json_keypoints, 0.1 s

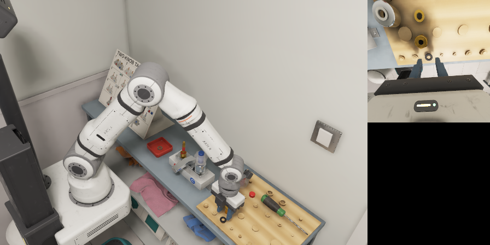R 356 -394 912, 0 1 -100, -2 -100 -1, 34. Base. Camera -249 -807 1873, 54 57 -62, 74 -68 2
{"arm": {"points": [356.4, -394.8, 1031.8, 356.7, -367.2, 912.0, 355.5, -421.1, 911.7]}, "base": [0.0, 0.0, 0.000]}

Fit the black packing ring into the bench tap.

{"arm": {"points": [358.0, -395.1, 1010.4, 358.2, -367.5, 890.6, 357.0, -421.3, 890.2]}, "base": [0.2, 0.0, 0.000]}
